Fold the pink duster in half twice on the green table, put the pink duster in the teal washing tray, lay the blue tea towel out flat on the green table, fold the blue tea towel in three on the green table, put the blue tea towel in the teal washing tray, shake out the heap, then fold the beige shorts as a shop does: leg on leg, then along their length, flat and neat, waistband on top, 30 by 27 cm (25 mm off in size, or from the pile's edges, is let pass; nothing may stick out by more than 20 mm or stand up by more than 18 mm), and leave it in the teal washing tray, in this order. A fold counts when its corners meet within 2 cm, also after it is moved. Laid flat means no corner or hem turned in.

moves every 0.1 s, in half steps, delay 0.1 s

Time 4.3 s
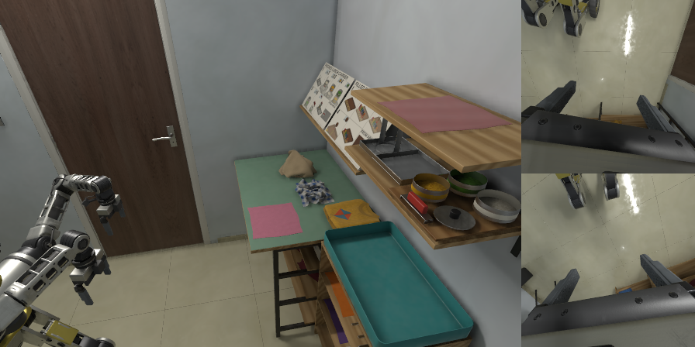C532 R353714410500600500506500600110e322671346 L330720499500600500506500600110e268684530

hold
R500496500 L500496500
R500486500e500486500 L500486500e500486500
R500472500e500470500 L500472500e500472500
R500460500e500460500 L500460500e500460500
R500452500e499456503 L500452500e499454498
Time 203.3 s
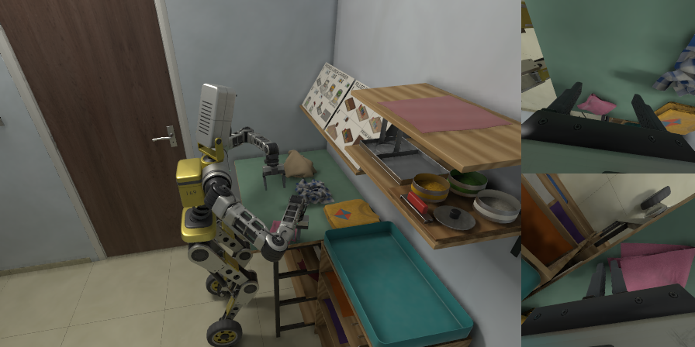C532 R531762509500600500401500517012e503706443 L510736578506594466599500516090e470691659

R500498500500500500500
hold
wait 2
R502506499
R502510499
R502512499
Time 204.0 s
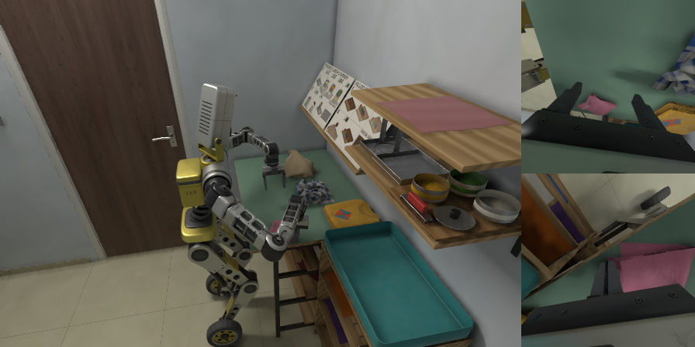C532 R531762509500600500401500517003e503706443 L510736578506594466599500516090e470691659

R502510499
R502506499
hold
hold
R499504498
R496504495500502500500
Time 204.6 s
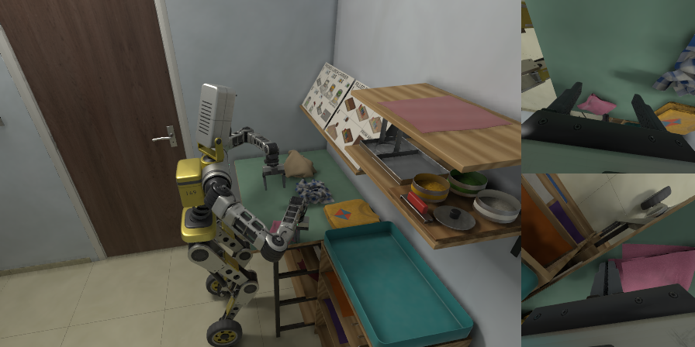C532 R531763509500600500401500517003e503706443 L509736578506594466599500516090e470691659

R493504494500504500500
R490504491500506500500
R487504490498506501500
R485504491498506501500
R485504491500506500500
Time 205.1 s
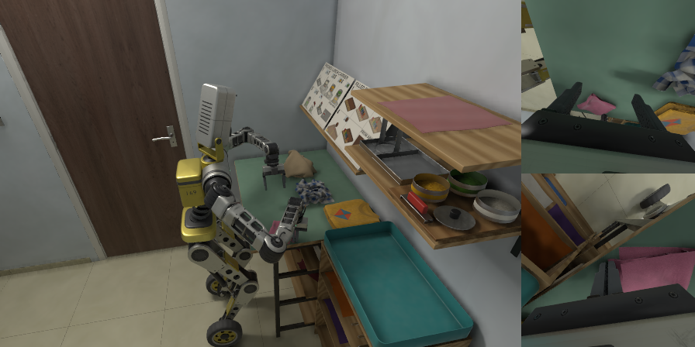C532 R529763508500600500402500521003e502706441 L509736578506594466599500516090e470691659

R487504490500506500500
R488504492499506503500
R488504492499506503500
R489504494
R491504495498502501500
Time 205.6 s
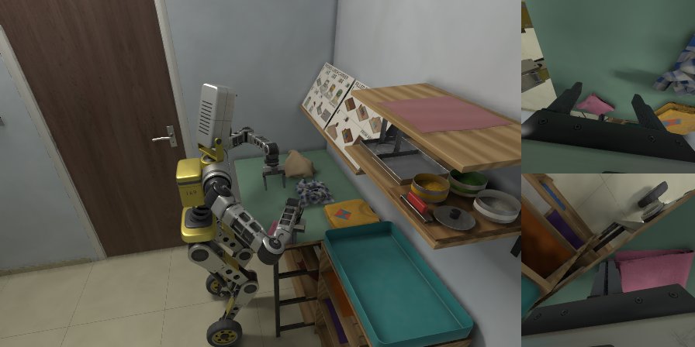C532 R527763506501600501403500526003e500706439 L510736578506594466599500516090e470691659

hold
hold
R497504497
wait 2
R496504495
R495504493500502500500
R497504493500504500500
R496504491499504503500
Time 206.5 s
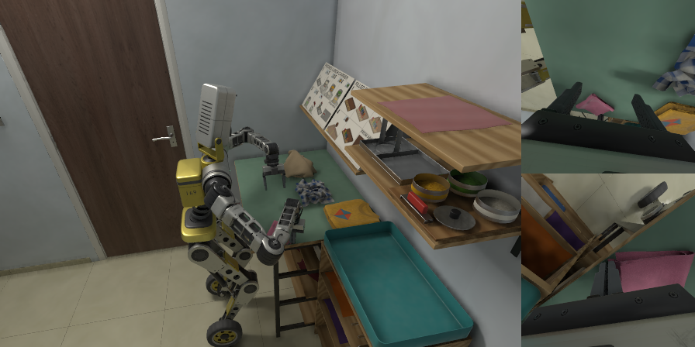C532 R526763506501600500404501527003e499706438 L510736578506594466599500516090e470691659

R495504489499506503500
R496504486498506501500
R497504488
R496504491498502501500
hold
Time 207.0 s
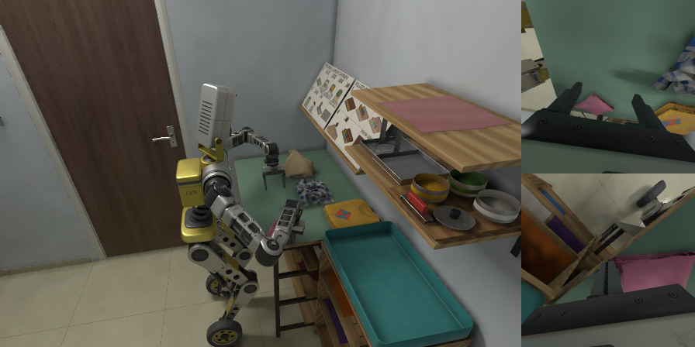C532 R526763504500600500405500531003e498705437 L509736578506594466599500516090e470691659

hold
R498498496
R501492497
R502484499
R499478503
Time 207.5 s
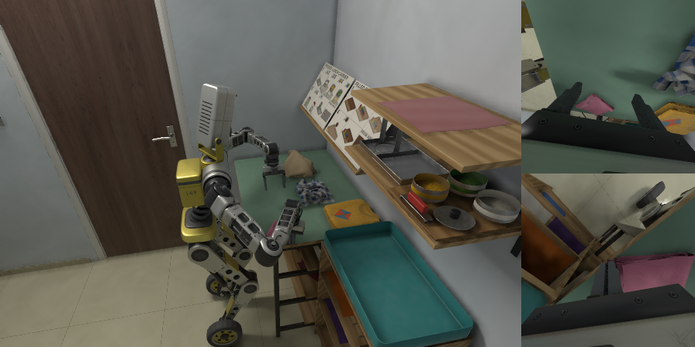C532 R525762503500600500405500532003e498705437 L510736578506594466599500516090e470691659

R492482508
R483488512
R476492515
R477496517
R477500517
